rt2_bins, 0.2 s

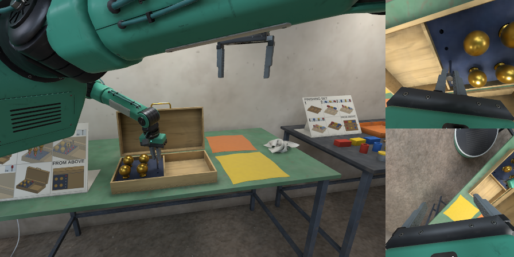R 406 -435 477, 0 0 -100, 0 100 0, 110. L 509 -21 97, 21 6 -98, -26 96 0, 16. Base. Camera -116 -583 494, 82 48 -30, 50 -87 -2

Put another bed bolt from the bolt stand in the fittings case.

0 128 128 128 128 128 128 0 128 128 124 128 128 128 233 128 128 128
